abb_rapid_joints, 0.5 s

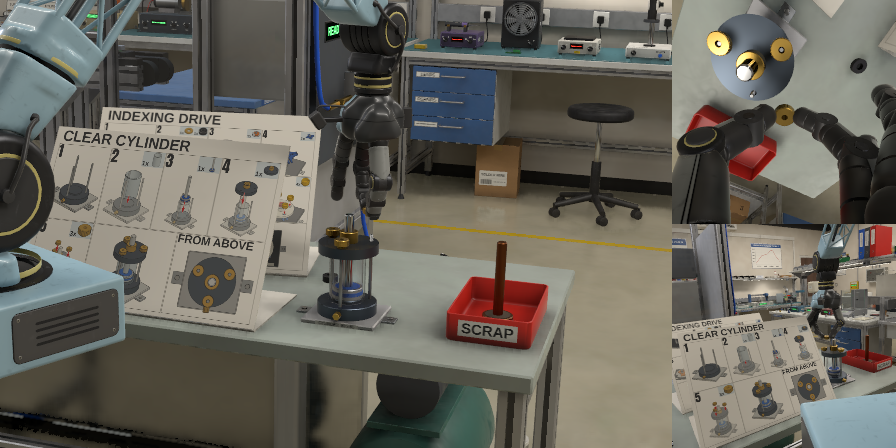R joints 4 33 6 96 -4 51 -53, 758 8 178, 1 0 -100, 55 84 0, 16, tips 0 -20 175, 30 95 176, 0 19 178, -30 98 175. Torso joints 475. Camera -582 -1121 602, 72 65 -26, 67 -74 2
MoveAbsJ [3.7,33.3,6.0,95.5,-4.4,50.9,-52.7], vmax, fine, tool0;
g_MoveTo 16.4;
Set_thumb [0.0,-20.3,175.4];
Set_index [30.3,94.9,176.1];
Set_middle [0.0,19.5,177.6];
Set_ring [-30.3,97.7,175.5];
Set_torso [475.1];

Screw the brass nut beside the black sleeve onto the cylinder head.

MoveAbsJ [8.1,31.8,8.3,100.7,-5.8,47.6,-63.8], vmax, fine, tool0;
g_MoveTo 1.6;
Set_thumb [0.0,-8.0,171.1];
Set_index [30.3,95.0,176.0];
Set_middle [0.0,1.1,169.9];
Set_ring [-30.3,97.3,175.7];
